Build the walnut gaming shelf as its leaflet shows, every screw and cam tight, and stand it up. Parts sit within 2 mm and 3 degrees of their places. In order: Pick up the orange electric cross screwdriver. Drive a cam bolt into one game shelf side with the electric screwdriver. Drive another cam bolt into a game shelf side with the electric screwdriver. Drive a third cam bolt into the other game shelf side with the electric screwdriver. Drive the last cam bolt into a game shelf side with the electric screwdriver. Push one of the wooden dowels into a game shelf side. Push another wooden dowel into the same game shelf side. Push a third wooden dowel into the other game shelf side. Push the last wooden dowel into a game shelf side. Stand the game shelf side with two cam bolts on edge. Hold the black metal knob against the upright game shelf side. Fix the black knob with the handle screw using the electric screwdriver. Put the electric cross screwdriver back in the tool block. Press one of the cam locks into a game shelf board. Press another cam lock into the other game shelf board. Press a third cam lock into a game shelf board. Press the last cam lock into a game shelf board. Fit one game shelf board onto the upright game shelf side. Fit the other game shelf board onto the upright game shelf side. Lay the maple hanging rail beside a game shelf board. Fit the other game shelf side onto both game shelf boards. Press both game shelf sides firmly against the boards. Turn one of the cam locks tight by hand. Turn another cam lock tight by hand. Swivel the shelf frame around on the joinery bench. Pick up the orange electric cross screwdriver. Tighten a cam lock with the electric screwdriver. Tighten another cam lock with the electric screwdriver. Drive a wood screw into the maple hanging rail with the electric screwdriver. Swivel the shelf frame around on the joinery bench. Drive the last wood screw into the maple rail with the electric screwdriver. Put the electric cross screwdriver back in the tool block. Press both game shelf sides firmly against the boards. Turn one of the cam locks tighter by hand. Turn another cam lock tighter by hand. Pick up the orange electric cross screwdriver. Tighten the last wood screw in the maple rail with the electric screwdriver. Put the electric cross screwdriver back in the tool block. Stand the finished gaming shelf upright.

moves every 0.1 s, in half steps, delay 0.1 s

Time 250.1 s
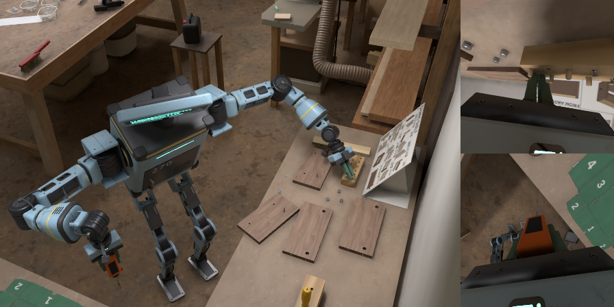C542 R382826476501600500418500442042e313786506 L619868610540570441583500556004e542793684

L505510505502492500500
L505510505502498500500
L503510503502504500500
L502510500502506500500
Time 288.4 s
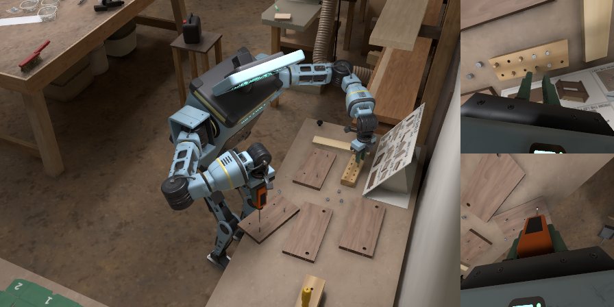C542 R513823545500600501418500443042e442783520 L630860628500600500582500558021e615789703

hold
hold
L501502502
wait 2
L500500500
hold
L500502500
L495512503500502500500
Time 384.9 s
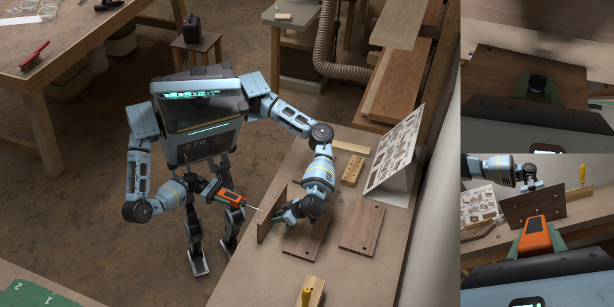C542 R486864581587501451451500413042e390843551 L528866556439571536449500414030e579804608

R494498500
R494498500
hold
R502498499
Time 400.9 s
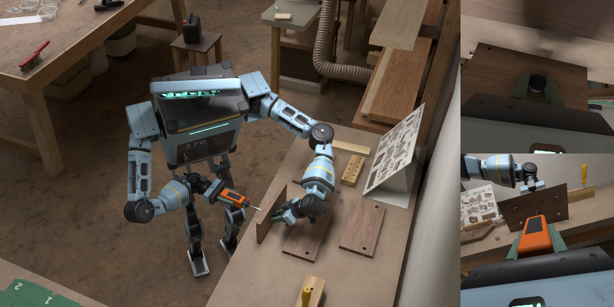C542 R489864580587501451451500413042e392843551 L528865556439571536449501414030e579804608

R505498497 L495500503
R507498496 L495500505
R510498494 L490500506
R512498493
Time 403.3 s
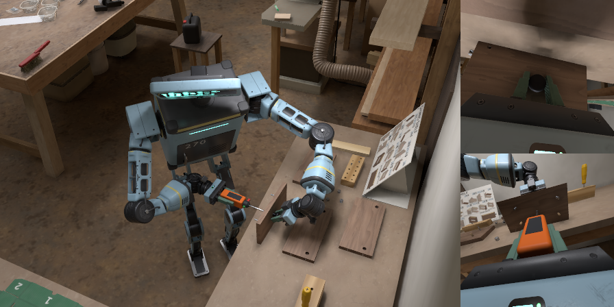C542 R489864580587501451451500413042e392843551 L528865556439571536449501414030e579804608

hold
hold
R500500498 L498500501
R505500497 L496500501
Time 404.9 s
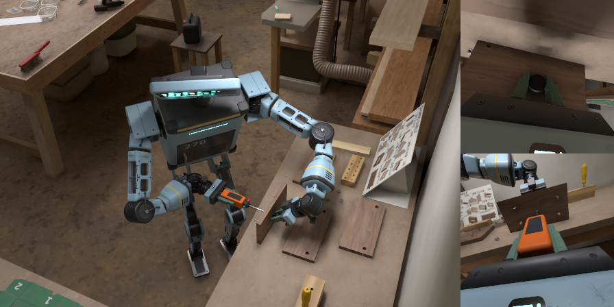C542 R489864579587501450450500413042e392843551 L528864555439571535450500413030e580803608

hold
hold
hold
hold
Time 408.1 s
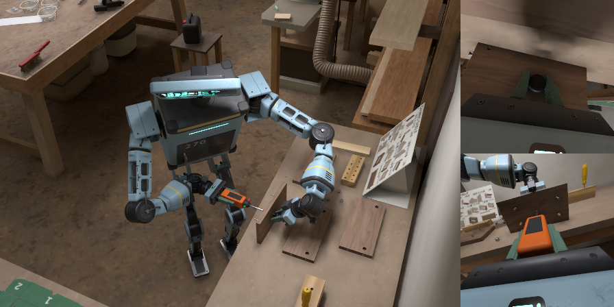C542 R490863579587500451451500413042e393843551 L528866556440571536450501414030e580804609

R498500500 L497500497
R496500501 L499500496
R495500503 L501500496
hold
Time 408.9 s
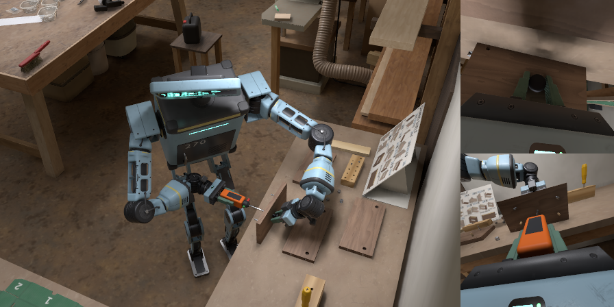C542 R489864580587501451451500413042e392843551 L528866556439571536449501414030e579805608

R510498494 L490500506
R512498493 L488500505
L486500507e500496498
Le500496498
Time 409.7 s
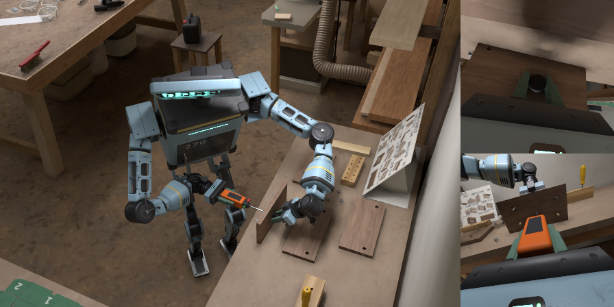C542 R490864579587501450450500413042e393844551 L528866556440572535450501414030e579803608

hold
hold
hold
hold
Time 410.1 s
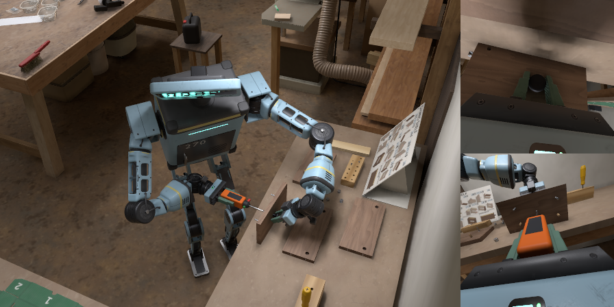C542 R490864579586500450450500414042e393844551 L528866556440572536450501414030e579803608

hold
R510498492
hold
hold
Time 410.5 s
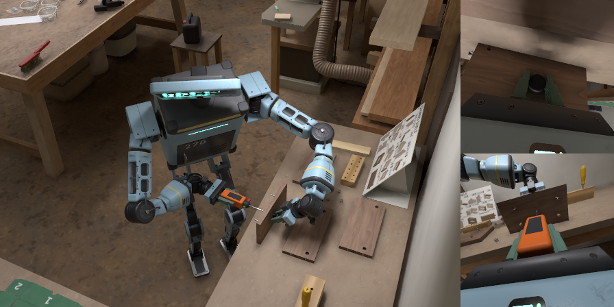C542 R490864579586500450450500414042e393843551 L528866556440572536450501414030e579804608

hold
R508498494 L488500507
R505500495 L490500506
R502500500 L495498505
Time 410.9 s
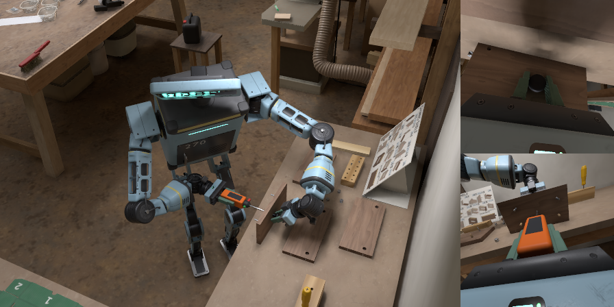C542 R490863579587500450450500413042e393844551 L528866556440571536449501414030e579804608

R497498503 L497496503
R495500503 L502496500
hold
R498500501
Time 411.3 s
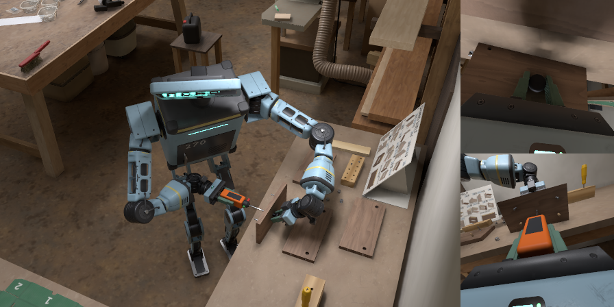C542 R489864579587501451451500413042e392843551 L528865556439571536449501414030e580804608

R500498502500500500500
R502498500 L500496502
R505498497 L497496503
R507498496 L495498503
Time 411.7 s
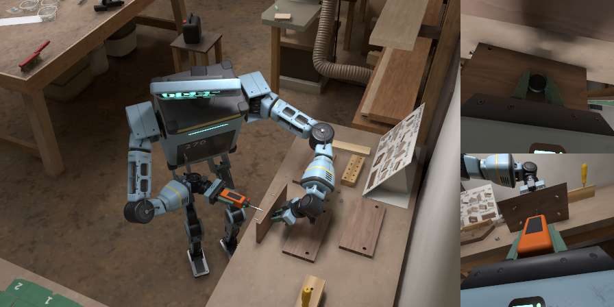C542 R489864579587501451451500413042e392843551 L528865556439571536449501414030e580804608

R509498496 L493498504
R510498494 L490498506
R510498494 L488498505
hold
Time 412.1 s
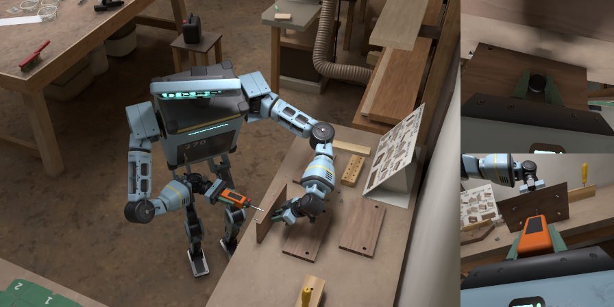C542 R490864580587501451451500413042e392843551 L528865556440572535450501413030e580803609

hold
hold
R508500492
hold
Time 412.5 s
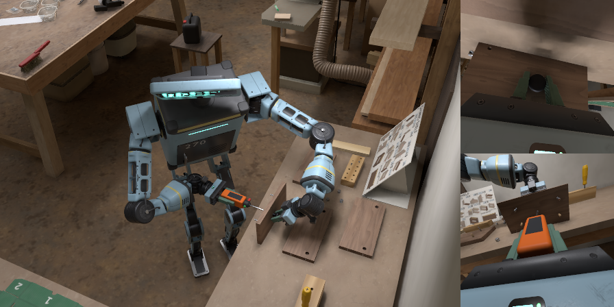C542 R490863579587500451451500413042e392843551 L528865556440572535450501414030e580803609

hold
hold
L488500507
hold
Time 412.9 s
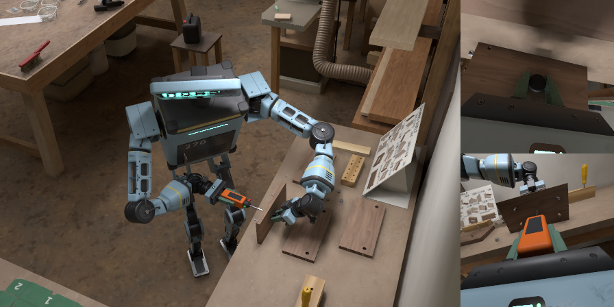C542 R490863579587500451451500413042e393843551 L528865556440572535450500414030e580803609

hold
R508498494 L488500507
R510498492e512492495 L485500509
R515498491 L483500510
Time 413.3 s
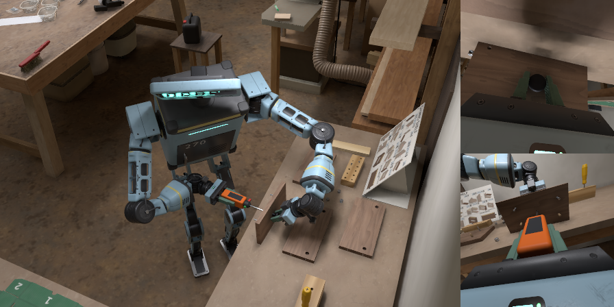C542 R490863579587500451451500413042e393843551 L528865556440572535450501414030e580803609

R519498488 L478500513
R522498487 L474500514
R525498483 L471502516
R527498482 L469502517
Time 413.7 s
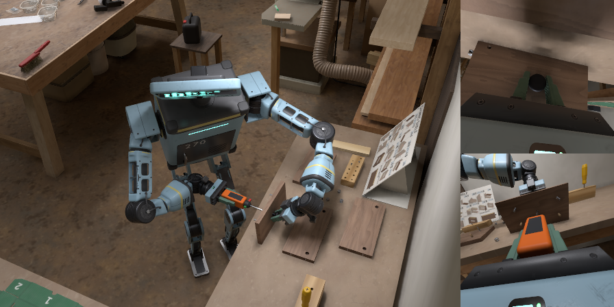C542 R491864579587500450450500413042e393843551 L528865556441573534451501413030e581803609

hold
hold
hold
hold
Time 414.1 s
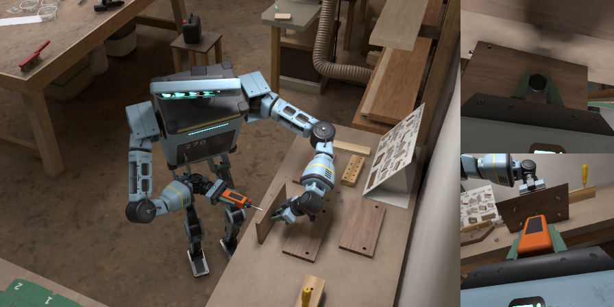C542 R491864579587500451451500413042e394843551 L528865556441573534451501413030e581803610

hold
hold
hold
hold
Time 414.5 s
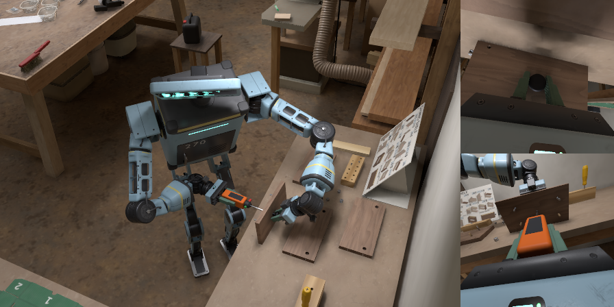C542 R491864579587500451451498413042e394843551 L528865556441573534451501413030e581803610

L467504517
R525496482
R528496480
hold
L467504517
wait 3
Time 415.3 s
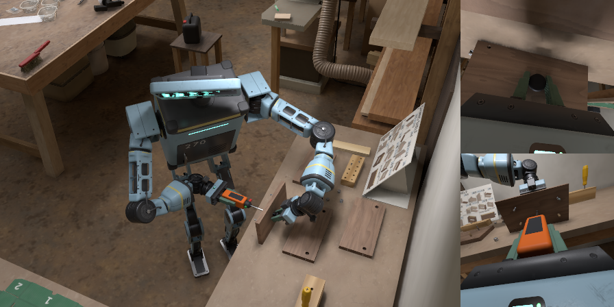C542 R491864579587500451451498413042e394843551 L528865556441573534451501413030e581803609

hold
R523496483 L469504515
R520496486 L472504514
R513498489 L477504511
R504498493 L482504506
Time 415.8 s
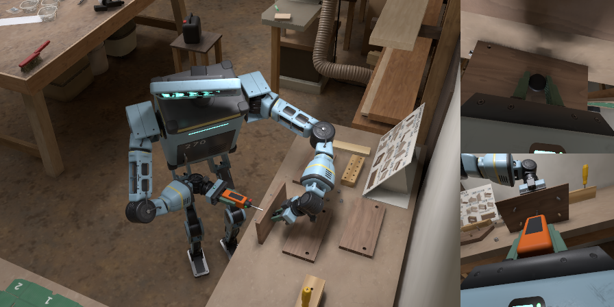C542 R491864579587500451451499413042e394843551 L528865556441573534451501413030e581803609

R496498499 L489504503
R486498507 L498504501
R478498513 L502504499
R474500514 L505504497
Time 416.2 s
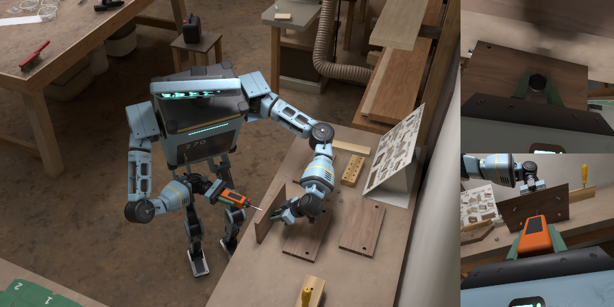C542 R489864580587501451451500413042e391843551 L527865556439570536449501414030e579804608

R479498511e491500502
R486500507
R495500503
hold
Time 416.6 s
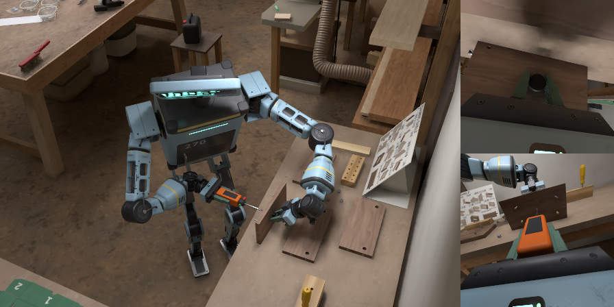C542 R485863582587501451451500413042e389843552 L528865556439570536449500414030e579804608

hold
R500498500
L500502500498500500520
hold
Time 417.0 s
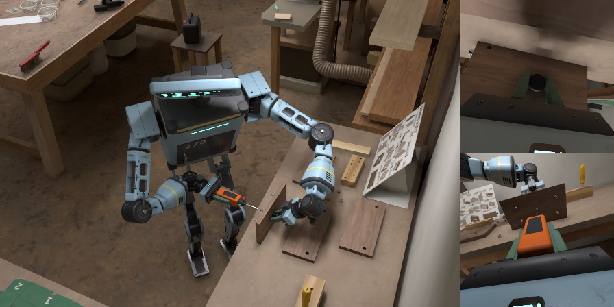C542 R485864582587501451451500413042e389843552 L528865556439570536449500414030e579804608

hold
hold
hold
hold
hold
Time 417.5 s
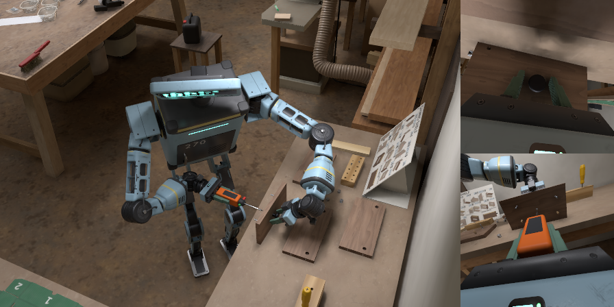C542 R485864582587501451451500413042e389843552 L528865556439571536449500414050e579804608

hold
R488492505 L507490496
R477486509502502499500 L517480490
R470482497509506496500 L527468484
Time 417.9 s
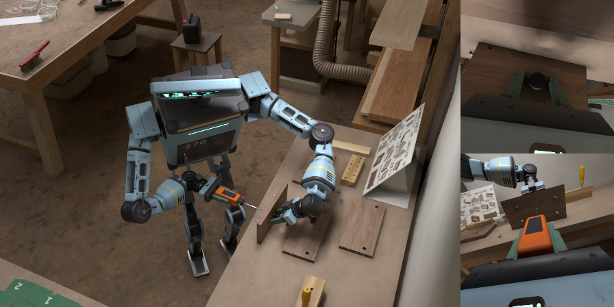C542 R482862583587501450450501413042e388844552 L530863555439571536449500414050e579803608

R471482474520514493500 L531454483e499472489
R481488436536524486500e474490498 L516426496e508458502
R491494403550534482500e477488494 L493408513e519454515
R494494391555538477500e479488495 L467426535
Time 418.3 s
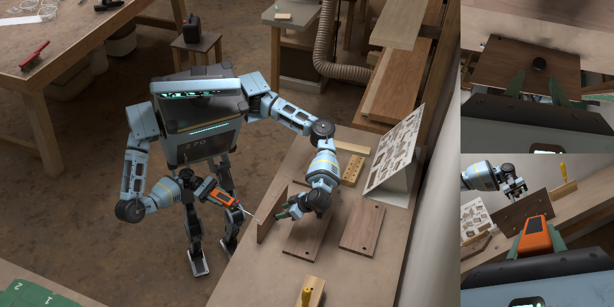C542 R478860570577509437437527427042e382842552 L532848554439571536449500414050e581796609

R491492395556540475500e483490496 L453456550
R489490404554540474500e488492497 L467482535
R489486411554540472500e492494498 L489494512
R489484419555540470500e497496497
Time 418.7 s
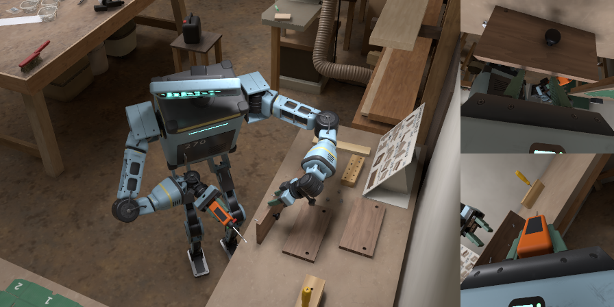C542 R476858548558526423429563468042e378840551 L526842561439571536449500414050e585793614

R487484427553542470500e500498498
R484482438548542471500e506502500
R484480449547544468500e512506501
R482480456545546468500
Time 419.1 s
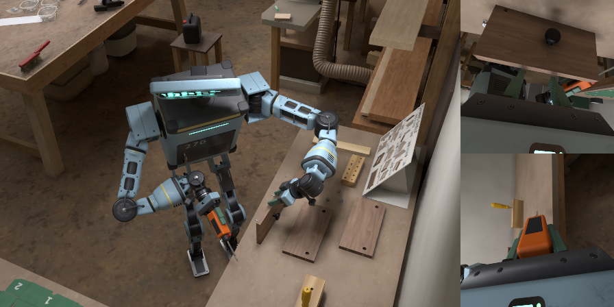C542 R473854534540546421444581518042e380840551 L526842561439571536449500414050e585793614

R483478461543548467500
R481476468539550468500
R480474472537552468500
R481474477533554467500
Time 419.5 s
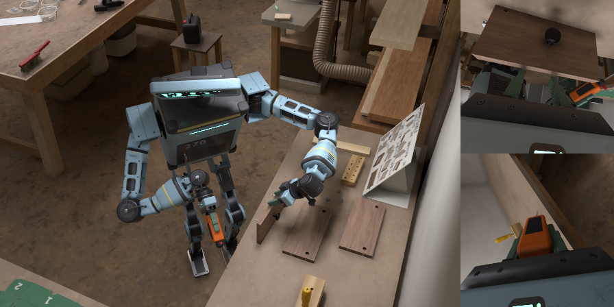C542 R469849526524563426479578559042e386844552 L526842561439571536449500414050e585793614

R481474479531554468500
R485476486523548473500e532490487
R490478491518540478500e502430441
R490478491515538481500e484392422
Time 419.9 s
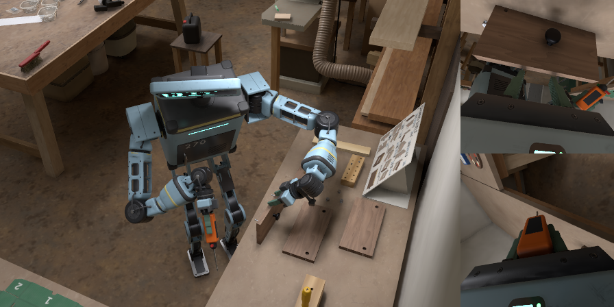C542 R466845523513572432516566573042e393845552 L526842561439571536449500414050e585793614

R483476487515546479500e484382430
R480474489519556474500e491390446
R480472491521562472500e496404460
R479470493519564472500e497420472
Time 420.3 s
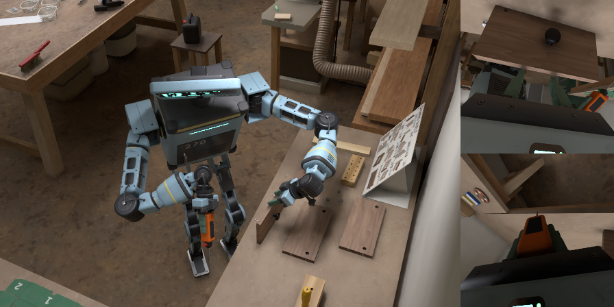C542 R462840520501580440554550568042e390821538 L526842561439571536449500414050e585793614

R479472495517566473500e497432481
R481472495517566473500e495442486
R482472498516566475500e494448490
R482472500516568477500e492446492
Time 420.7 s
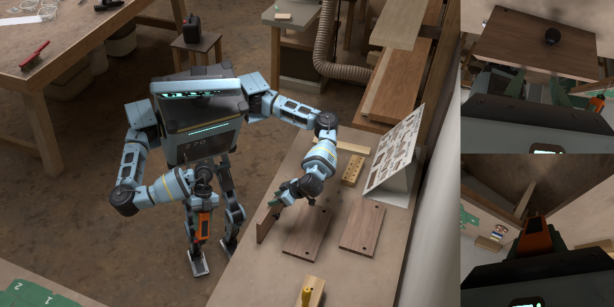C542 R458834519491588454589528537042e389806533 L526842561439571536449500414050e585793614

R484472500516568477500e489444493
R487472501516566477500e484442496
R489470503515566479500e486440499
R491468504515568479500e481436501
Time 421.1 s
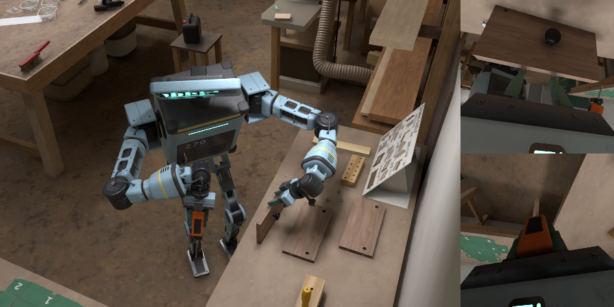C542 R454829519487595471599511489042e387794532 L526842561439571536449500414050e585793614

R493468502515568479500e478436505
R495464503515568479500e482434508
R497464503517564482500e481440510
R500466502517562482500e479460509
